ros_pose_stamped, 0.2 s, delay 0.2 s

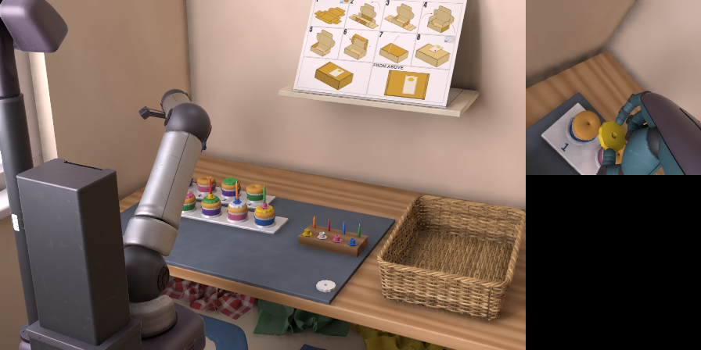R 693 322 107, -1 0 -100, 96 28 -1, 22, tips 17 22 106, 17 72 108, 6 45 64, -10 42 57, -21 41 52. Camera -892 -821 830, 81 46 -37, 49 -87 -2
pose: {position: {x: 0.6934, y: 0.3216, z: 0.1070}, orientation: {x: -0.599, y: -0.801, z: 0.003, w: 0.001}}
gripper: {position: 0.0215}
thumb: {thumb_x: 0.0165, thumb_y: 0.0219, thumb_z: 0.1065}
index: {index_x: 0.0170, index_y: 0.0722, index_z: 0.1076}
middle: {middle_x: 0.0064, middle_y: 0.0446, middle_z: 0.0642}
ring: {ring_x: -0.0097, ring_y: 0.0421, ring_z: 0.0574}
little: {little_x: -0.0215, little_y: 0.0409, little_z: 0.0524}

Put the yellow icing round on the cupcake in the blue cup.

pose: {position: {x: 0.7093, y: 0.3515, z: 0.0950}, orientation: {x: -0.599, y: -0.801, z: 0.000, w: -0.001}}
gripper: {position: 0.0068}
thumb: {thumb_x: 0.0172, thumb_y: 0.0254, thumb_z: 0.1059}
index: {index_x: 0.0176, index_y: 0.0686, index_z: 0.1065}
middle: {middle_x: 0.0065, middle_y: 0.0447, middle_z: 0.0641}
ring: {ring_x: -0.0098, ring_y: 0.0415, ring_z: 0.0579}
little: {little_x: -0.0212, little_y: 0.0409, little_z: 0.0524}
